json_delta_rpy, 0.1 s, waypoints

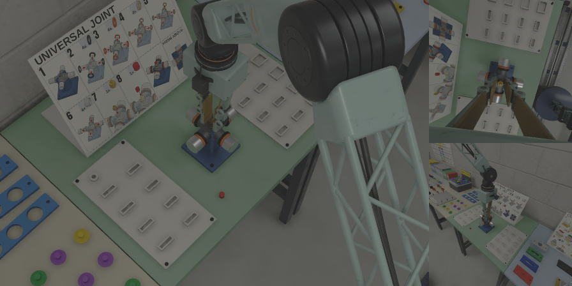R 810 -360 140, 0 0 -100, -100 -7 0, 25. Base. Camera 293 255 1359, 33 -40 -86, -74 -68 3

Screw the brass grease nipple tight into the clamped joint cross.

{"arm": {"position": {"x": 0.0, "y": 0.3, "z": 0.3}, "rotation": {"roll": 0.0, "pitch": 0.0, "yaw": 13.9}, "grip": 0.07}, "base": {"forward": 0.0, "left": 0.5, "turn_left": 0.0}}
